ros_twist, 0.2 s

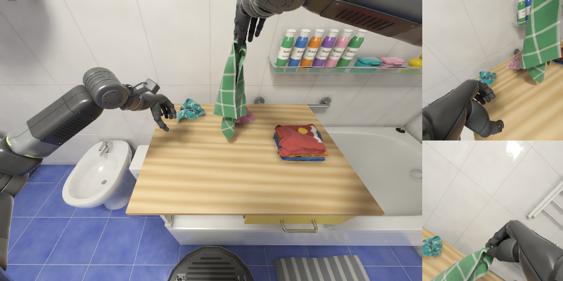R 568 -74 1253, 46 2 -89, 88 3 46, 0, tips 14 40 126, 23 52 126, 4 52 127, -12 47 122, -27 49 110. L 516 149 1012, -3 -30 -95, -98 18 -3, 50, tips 15 -14 125, 21 -79 125, 4 -79 125, -12 -80 121, -28 -82 109. Base. Head 0 45. Camera 97 1 1373, 67 0 -74, 0 -100 0

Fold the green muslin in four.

right_twist: {linear: {x: 0.022, y: 0.016, z: -0.007}, angular: {x: -0.03, y: 0.05, z: -0.31}}
right_gripper: {position: 0.000}
right_thumb: {thumb_x: 0.000, thumb_y: 0.000, thumb_z: 0.000}
right_index: {index_x: 0.000, index_y: 0.000, index_z: 0.000}
right_middle: {middle_x: 0.000, middle_y: 0.000, middle_z: 0.000}
right_ring: {ring_x: 0.000, ring_y: 0.000, ring_z: 0.000}
right_little: {little_x: 0.000, little_y: 0.000, little_z: 0.000}
left_twist: {linear: {x: -0.006, y: -0.048, z: 0.026}, angular: {x: -0.30, y: -0.07, z: 0.45}}
left_gripper: {position: 0.050}
left_thumb: {thumb_x: 0.000, thumb_y: 0.000, thumb_z: 0.000}
left_index: {index_x: 0.000, index_y: 0.000, index_z: 0.000}
left_middle: {middle_x: 0.000, middle_y: 0.000, middle_z: 0.000}
left_ring: {ring_x: 0.000, ring_y: 0.000, ring_z: 0.000}
left_little: {little_x: 0.000, little_y: 0.000, little_z: 0.000}
cmd_vel: {linear: {x: 0.000, y: 0.000}, angular: {z: 0.00}}
head: {pan: 0.00, tilt: 0.00}
